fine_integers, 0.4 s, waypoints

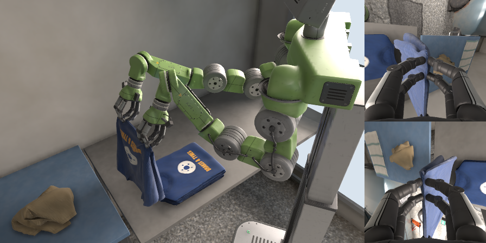R 711 128 414, 26 41 -87, -46 -74 -49, 1, tips 19 -10 146, 18 7 144, -18 8 144, -18 -10 146. L 537 238 414, 26 41 -88, 47 74 48, 1, tips 18 10 145, 18 -7 144, -18 -8 144, -18 9 145. Base. Camera 73 899 1106, 34 -72 -60, -92 -38 -6
71146,12823,41402,-25444,7316,-1892,147,1860,-1049,14565,1842,697,14369,-1842,758,14411,-1842,-1006,14552,53691,23788,41376,8066,28031,7199,71,1814,977,14535,1842,-694,14434,-1842,-796,14396,-1842,919,14471,0,0,0

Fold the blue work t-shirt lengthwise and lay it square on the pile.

71013,12589,41523,-25407,7308,-1894,0,1856,701,13624,1842,-1494,13118,-1842,-1540,13135,-1842,1626,13090,53540,23562,41507,8062,28013,7255,0,1819,-756,13618,1842,1637,13140,-1842,1516,13119,-1842,-1527,13124,1041,1503,0
